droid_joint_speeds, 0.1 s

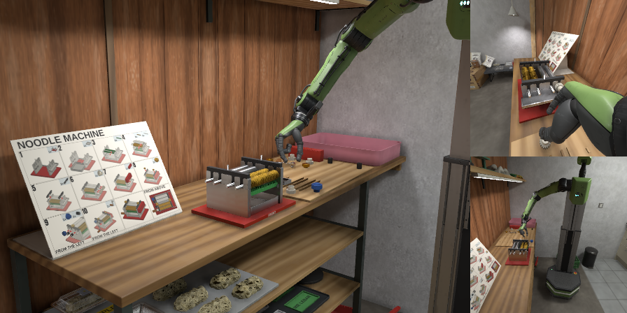R joints -49 58 70 27 94, 210 -511 129, 19 44 -88, 91 -41 -1, 18, tips 15 24 124, 15 70 126, 7 44 74, -10 40 66. Torso joints 927. Base. Camera 1316 514 469, -63 -75 -22, -77 64 0

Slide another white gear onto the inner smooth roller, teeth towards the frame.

[0.35, -0.48, -0.22, -0.30, -0.08, 0.81, 0.000, 0.000, 0.000, 0.000, 0.000, 0.000, 0.000, 0.000, 0.000, 0.000, 0.000, 0.000, 0.000, 0.000, 0.000, 0.00]
